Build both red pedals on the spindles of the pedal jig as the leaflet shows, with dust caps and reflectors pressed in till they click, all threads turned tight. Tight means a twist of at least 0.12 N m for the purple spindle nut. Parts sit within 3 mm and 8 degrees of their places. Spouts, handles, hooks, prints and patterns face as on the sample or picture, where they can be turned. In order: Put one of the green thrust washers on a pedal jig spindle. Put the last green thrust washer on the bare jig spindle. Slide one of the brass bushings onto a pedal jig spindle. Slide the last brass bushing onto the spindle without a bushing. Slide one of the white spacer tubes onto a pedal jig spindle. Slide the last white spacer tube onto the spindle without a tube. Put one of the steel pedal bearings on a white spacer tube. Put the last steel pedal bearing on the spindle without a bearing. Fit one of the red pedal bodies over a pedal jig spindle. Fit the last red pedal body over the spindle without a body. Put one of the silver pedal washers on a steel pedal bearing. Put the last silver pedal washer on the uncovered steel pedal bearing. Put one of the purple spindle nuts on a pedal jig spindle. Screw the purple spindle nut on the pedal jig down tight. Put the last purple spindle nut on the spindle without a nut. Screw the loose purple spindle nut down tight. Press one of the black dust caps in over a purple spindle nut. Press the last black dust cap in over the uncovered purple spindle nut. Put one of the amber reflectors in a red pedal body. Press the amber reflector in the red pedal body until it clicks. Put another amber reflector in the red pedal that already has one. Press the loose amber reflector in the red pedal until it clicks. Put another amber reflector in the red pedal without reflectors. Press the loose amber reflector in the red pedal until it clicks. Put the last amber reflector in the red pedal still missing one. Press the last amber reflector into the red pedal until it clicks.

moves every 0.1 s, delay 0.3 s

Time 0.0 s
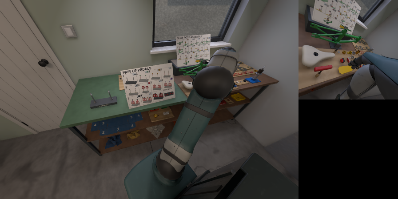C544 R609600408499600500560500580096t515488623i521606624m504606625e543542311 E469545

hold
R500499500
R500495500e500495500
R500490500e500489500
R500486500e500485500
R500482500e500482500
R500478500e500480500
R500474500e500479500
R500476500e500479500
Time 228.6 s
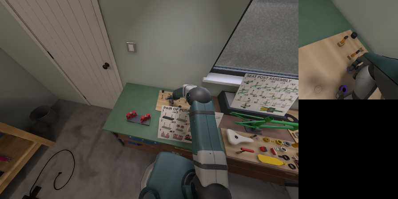C552 R553708400499597475503525597041t516508617i515585618m506543574e554587323 E525552

R500499500
R500496499i501501501
R500492500
R500490500i500497500
R500493499
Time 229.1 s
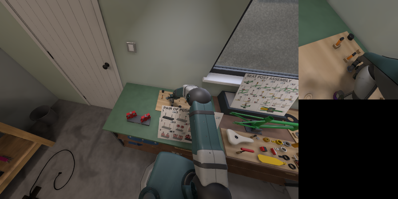C552 R554708404499598479503521598042t516508617i515588618m506543574e554589323 E525552

hold
Ri500499500
R501500500500500500500
hold
hold
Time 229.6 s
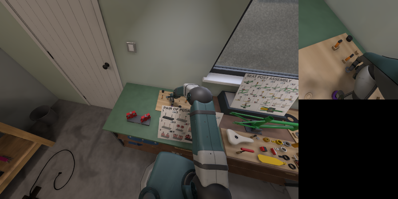C552 R554705403499598478504522598041t516508617i515586618m506543574e554586322 E525552

R502501504503501500500t500509491i501488489
R503502508506501500500t501512489
R504502510508500500500i502490491
R504503511508500499500t501508496i501494498
R504503510508501500500t500498500i501495499
R504503510509501500500t500502500i501491498m500500498
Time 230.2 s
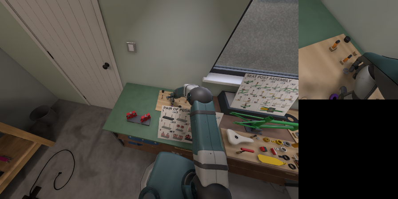C552 R555705406499599484504516599026t516518609i516574608m506543574e555587323 E525552

R504503509508500499500i500499500m500500501
R503504507507500499500t500503499m500500501
R502503504t500501499i499502501m500500501
Rt501502500i500502501
hold
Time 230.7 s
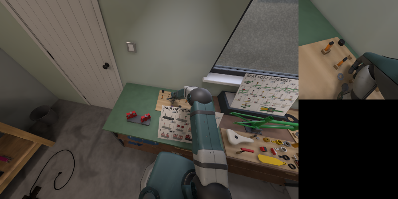C552 R557707412500600499505501600018t516522607i517567607m506543574e556589323 E525552

Rt500501500i500501500
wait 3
R496506502
R492512503500499500500
R493514502
R497512501
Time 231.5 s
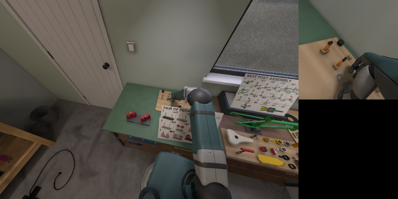C552 R557708413500600502505498600018t517524606i517570608m506543574e556590324 E525552

R500506500
R500502500
hold
hold
R500501500
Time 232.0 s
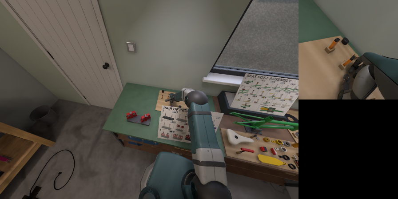C552 R555713414500600501504499600018t517524606i517570607m506543574e555595325 E525552

hold
hold
R500500500t501505500i501495500
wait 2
Ri500495500
Rt500501500
Rt499497500i500496500
Ri500495500
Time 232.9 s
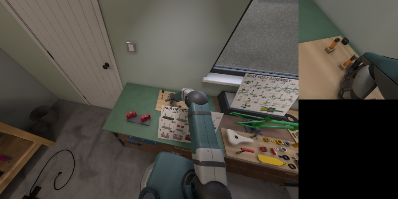C552 R555713414500600501504499600011t518528606i518565607m506543574e555595325 E525552

hold
Ri500495500
Rt500499500i500495500
hold
Ri500500499
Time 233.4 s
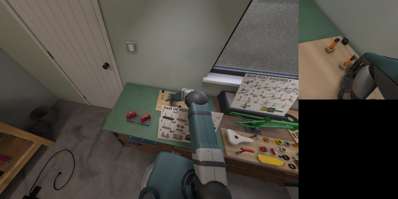C552 R555713414500600501504499600010t517526606i518558608m506543574e555595325 E525552

R500500499t500503499i500499499m500500499
Rt501505499i501498498m500500497
R500499500
R500495501t500503499i501496498m500500497
R500491500m500500497
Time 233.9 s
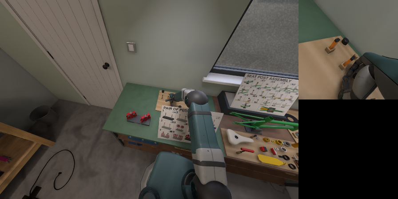C552 R555713413500600501504499600009t517526606i519557608m506543574e555595325 E525552

R500489499m500500497
R500489499
R500489499500500500500m500500497
R500489499
R500484496
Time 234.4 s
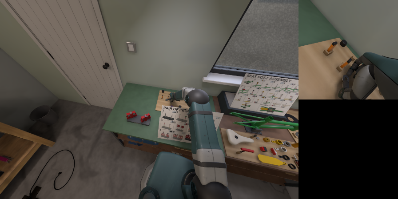C552 R555709414500600502504498600008t517528607i519558608m506543569e555593325 E525552

R500478492499501501500m500501498
R497468486498501501500
R493461480498500501500
R482462476498498501500
R470467476497495500500
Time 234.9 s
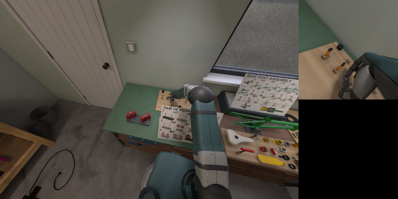C552 R554700411499600501505499600008t517528607i519558608m506544566e555585322 E525552

R461474477496493500500
R457479477497492500500
R456481477497491499500
R455482477497490499500
R454483476498489499500
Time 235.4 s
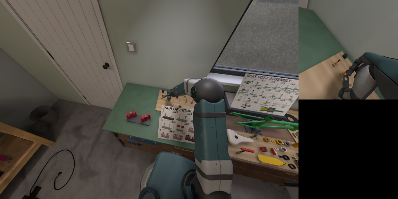C552 R540682398499600497497503600008t517528607i519558608m506544565e549565311 E525552

R454484475498489499500
R455487473499490500500
R456492470500490500500
R459499465501490501500
R463505461502491501500
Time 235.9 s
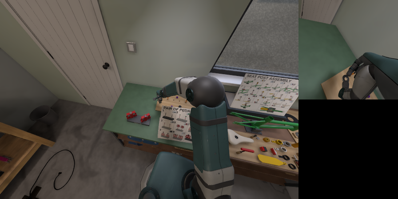C552 R517673384502600493478507597008t517528607i519558608m506544565e540555302 E525552

R467510460503492502500
R472513462504493503500
R479512469503494502500
R485509478502496502500
R492505488
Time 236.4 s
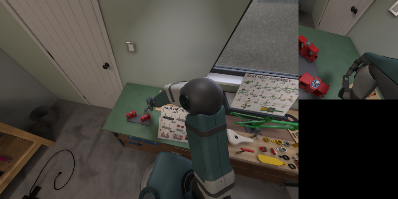C552 R498674364501600498462502592008t517528607i519558608m506544565e532550293 E525552

R497502496
hold
hold
hold
hold
hold
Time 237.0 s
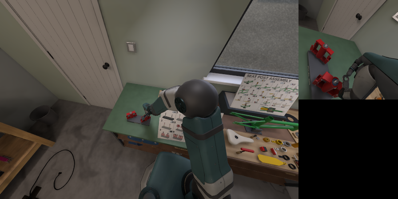C552 R493678356499600501457499590008t517528607i519558608m506544565e528550291 E525552

R498505497499501501500
R496511495498503503500
R496511496
R497508498499501501500
R499505499
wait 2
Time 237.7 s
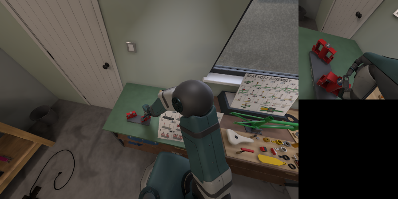C552 R491681355497600499460499592008t517528607i519558608m506544565e527551293 E525552

hold
R500501500
R501502500
R501501501500501501500
hold
R499500500500500500500
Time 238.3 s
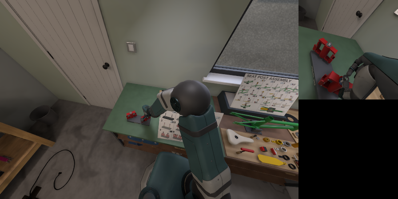C552 R491683355496600499460500592008t517528607i519558608m506544565e526552294 E525552

R499501499
R499501499
hold
hold
R501500500
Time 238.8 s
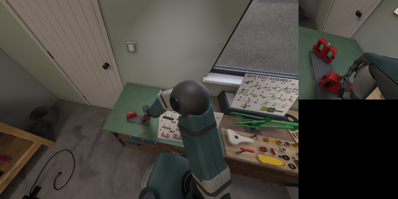C552 R491683355496600499461499592008t517528607i519558608m506544565e526553294 E525552

R502500500
hold
R500500500
R499500500
hold
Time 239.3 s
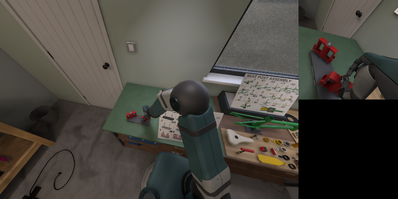C552 R491683355496600499461499592008t517528607i519558608m506544565e526553294 E525552

R499501499
R500501499
R501501500
hold
R500501500
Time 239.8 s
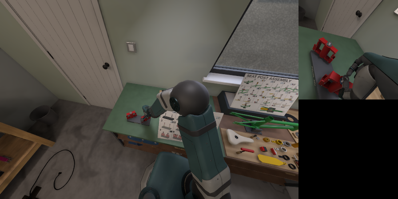C552 R491684355496600499461499592008t517528607i519558608m506544565e526553294 E525552

hold
R500500500
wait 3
R500502500
R500504500
R500505500
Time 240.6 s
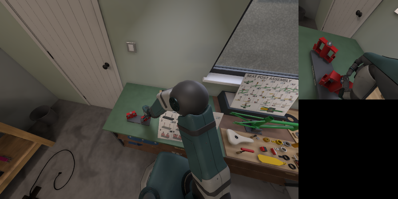C552 R491684355496600499461499592008t517528607i519558608m506544565e526553294 E525552

R500504500
R500502500
R501501500
hold
R500500501
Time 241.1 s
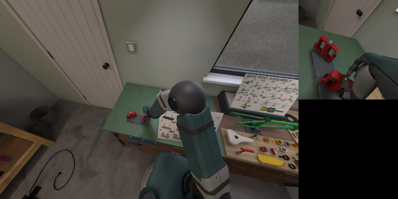C552 R491686355496600499461500592008t517528607i519558608m506544565e525554296 E525552

R499500500
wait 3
R500501500
Rt499501498
hold
hold
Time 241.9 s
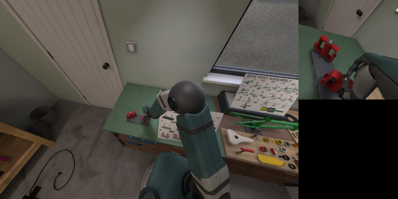C552 R491686355496600499461499592008t517528607i519558608m506544565e525555296 E525552

Rt499501500i500498499
Rt500500501i500501500
Rt500498500i500502500
Rt500496500i500505500
Rt500494500i499511500m500499503
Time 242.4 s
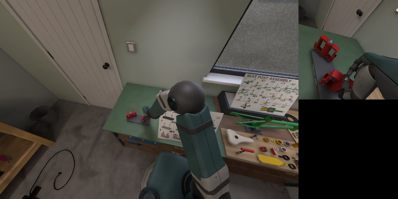C552 R491687355496600499461499592009t517527606i519558608m506544565e525555296 E525552

Rt500499500m500499506
Rm500500506
Ri499502500m500500506
hold
hold
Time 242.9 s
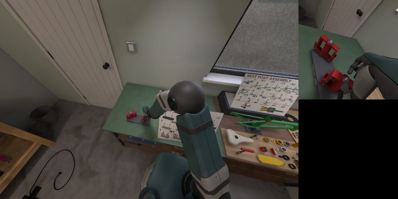C552 R491687355496600499461499592018t517522607i518567608m506543568e525555296 E525552

R500489500m500500501
R500479500
R501476499m500500501
R501479499
R500488500
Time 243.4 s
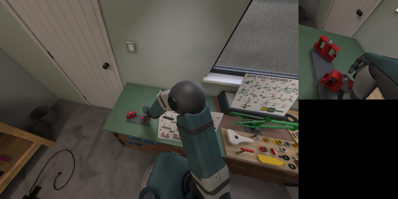C552 R491685355496600499461499592017t517524607i517569608m506543573e525554295 E525552

R500496501
hold
R500500500
hold
Rt501498504i500504506m500500504
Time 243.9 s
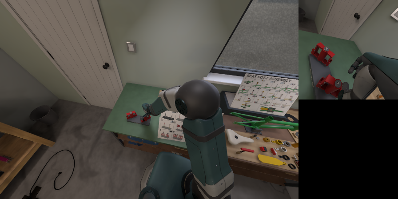C552 R491676355496600499461499592017t517524607i517569608m506543574e528549290 E525552

Rt501489513i500515514m499505522
Rt502475517i501528516m498524542
Rt500468512i503531509m499555545
Rt498475505i505518503m500556529
Rt497487499i506509499m502538508
Rt498495499m502518500
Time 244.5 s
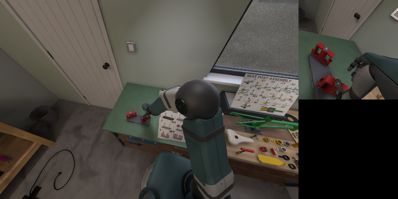C552 R491676355496600499461499592050t518508622i517591625m504554607e528549290 E525552

hold
Rt499505501i501497501m501496500
R505497508500501499500t500513501i500488501m500489500
R511494519499502498500t500514501m500489500
R518492530497504498500t500512500i500489500m500488500
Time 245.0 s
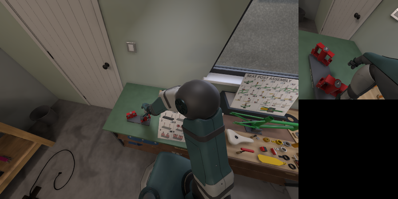C552 R491676355496600499461499592096t515489623i523606624m506606626e528549290 E525552

R525491539496506497500t500511500i500490500m500488500
R530493542497507497500t500512500i500489500m500488500
R534496542498507498500t500513500i500489500m500488500
R538501539499508498500t500511500i500490500m500488500
R541506535500508499500t500509500i500489500m500493500
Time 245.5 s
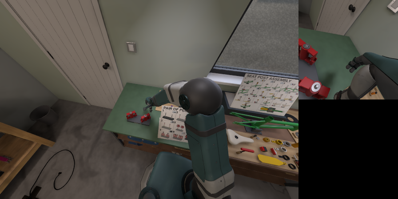C552 R500673369500600494468505595065t515507625i523588626m506587625e532550293 E525552

R543511532501508499500t500501499i500498499m500498499
R544515529501508500500t500499500i500497500m500497500
R544517528502509500500t500500499i500498500m500498500
R545517527502508500500t500506500i500495500m500496500
R545518526502508500500t499500500i500499500m500499500
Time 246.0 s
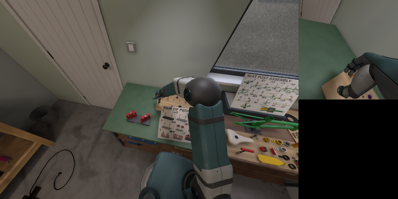C552 R520676389501600493482507598040t515520624i523575625m506575625e539557303 E525552

R545519525503508500500t500504500i500498500m500497500
R545519525503507500500t500500501m500499500
R544519525503507500500t500501500i500499500
R544519525503507500500m500501500
R544519525503507500500
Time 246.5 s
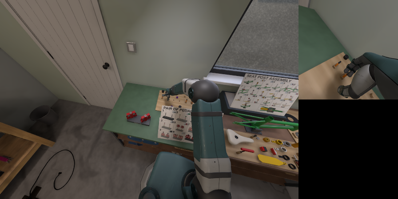C552 R544686404500600496498504600035t515522624i523572626m506571625e549569314 E525552

R543518524502506499500
R542518523502506499500
R534515519503505500500
R525510514502503500500
R514505507
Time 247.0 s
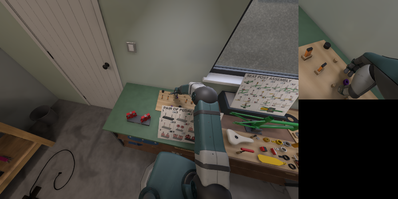C552 R567696418500600499511501599034t515522624i523571626m506571625e559585322 E525552

R505502502501500500500
R501500500501500500500
hold
hold
hold
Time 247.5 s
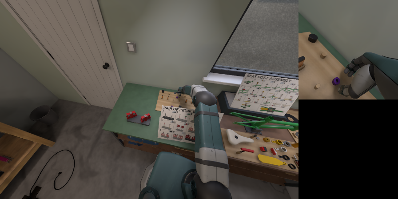C552 R576701424500600502516498599034t515522624i523571626m506572625e564595324 E525552

hold
R497507501
R494513501500499500500
R494514501
R496512501
R498510500
R499509500
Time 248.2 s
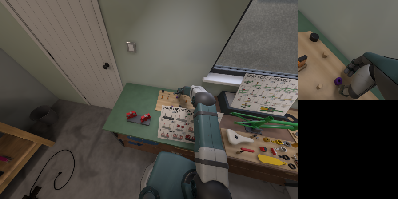C552 R575703424500600502515498599034t515522624i523571626m506572625e564597325 E525552

R500505500
hold
hold
Rt500504500i500495500m500495500
hold
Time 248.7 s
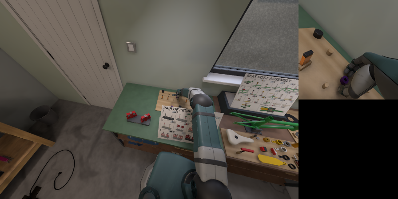C552 R574708424500600502515498599034t515522624i523571626m506572625e563601326 E525552

Rt500504500i500495500m500495500
Rt500504500i500494500m500495500
Rt500504500i500495500m500495500
Rt500504500i500494500m500495500
Rt500504500i500494500m500495500
